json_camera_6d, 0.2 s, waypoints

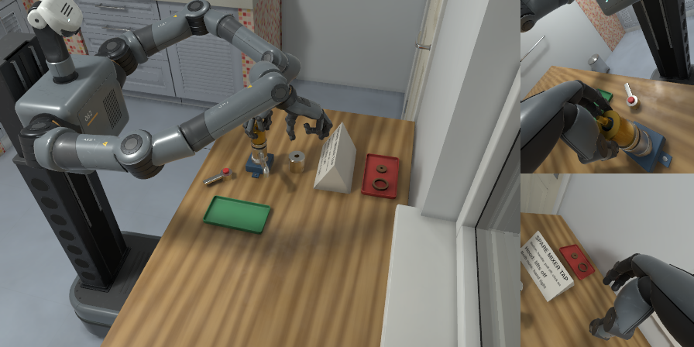R 126 -107 1231, 5 74 67, 99 -12 6, 60, tips 17 8 123, 27 85 124, 6 85 125, -13 40 67. L -4 -140 1459, 3 72 69, 73 -49 48, 41, tips 12 -18 123, 26 -79 125, 6 -72 124, -14 -42 56. Base. Camera 1077, -4 -72 -70
{"right": {"position": [0.126, -0.107, 1.231], "rotation": [-0.123, -0.662, 0.739, 0.991, -0.123, 0.055], "gripper": 0.060, "thumb": [0.017, 0.008, 0.123], "index": [0.027, 0.085, 0.124], "middle": [0.006, 0.085, 0.125], "ring": [-0.013, 0.040, 0.067]}, "left": {"position": [-0.004, -0.140, 1.459], "rotation": [-0.684, -0.486, 0.545, 0.729, -0.489, 0.479], "gripper": 0.041, "thumb": [0.012, -0.018, 0.123], "index": [0.026, -0.079, 0.125], "middle": [0.006, -0.072, 0.124], "ring": [-0.014, -0.042, 0.056]}, "base": [0.000, 0.000, 0.000]}

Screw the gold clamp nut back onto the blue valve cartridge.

{"right": {"position": [0.126, -0.106, 1.230], "rotation": [-0.123, -0.662, 0.739, 0.991, -0.123, 0.055], "gripper": 0.060, "thumb": [0.017, 0.008, 0.123], "index": [0.027, 0.085, 0.124], "middle": [0.006, 0.085, 0.124], "ring": [-0.013, 0.040, 0.067]}, "left": {"position": [-0.004, -0.147, 1.452], "rotation": [-0.688, -0.483, 0.542, 0.725, -0.494, 0.480], "gripper": 0.070, "thumb": [0.017, -0.001, 0.123], "index": [0.027, -0.093, 0.125], "middle": [0.006, -0.091, 0.124], "ring": [-0.014, -0.039, 0.062]}, "base": [0.000, 0.000, 0.001]}
